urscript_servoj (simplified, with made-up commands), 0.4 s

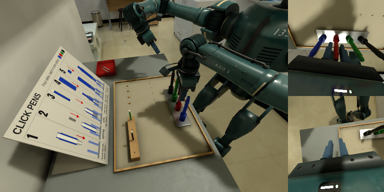R joints 110 62 -101 97 -54 114 -122, 355 -312 181, -51 15 -85, 28 96 0, 20. L joints 92 8 -84 90 91 -96 -130, 419 -42 111, 0 0 -100, -54 -84 0, 24. Torso joints 261. Base. Camera 737 210 503, -34 -61 -72, -85 52 -3
right: servoj([1.9189, 1.0888, -1.7704, 1.6944, -0.9350, 1.9928, -2.1346])
right: rq_move(209)
left: servoj([1.6007, 0.1329, -1.4718, 1.5717, 1.5964, -1.6755, -2.2705])
left: rq_move(200)
set_torso([0.261])
set_base([0.000, 0.000, 0.0000])

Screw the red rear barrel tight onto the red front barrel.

right: servoj([1.9217, 1.0883, -1.7689, 1.6928, -0.9318, 1.9963, -2.1333])
left: servoj([1.6215, 0.1365, -1.4901, 1.5748, 1.6149, -1.6566, -1.3707])
set_torso([0.259])
set_base([0.000, 0.000, -0.0001])
